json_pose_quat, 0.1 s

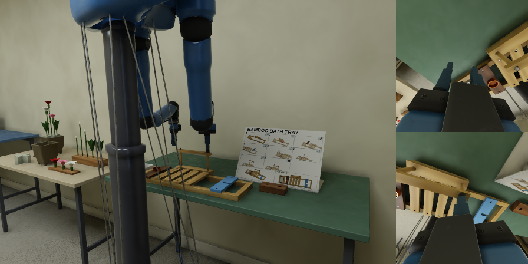R 395 88 978, 1 0 -100, 75 -67 0, 0. L 379 380 956, 0 0 -100, -52 -86 0, 44. Base. Camera -579 -995 1306, 63 76 -17, 76 -65 -2
{"right": {"position": [0.395, 0.088, 0.978], "rotation": [0.001, 0.912, 0.409, 0.003], "gripper": 0.000}, "left": {"position": [0.379, 0.380, 0.956], "rotation": [0.001, -0.963, 0.269, -0.002], "gripper": 0.044}, "base": [0.000, 0.000, 0.000]}

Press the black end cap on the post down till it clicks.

{"right": {"position": [0.395, 0.087, 0.983], "rotation": [0.001, 0.912, 0.409, 0.000]}, "left": {"position": [0.380, 0.380, 0.956]}}
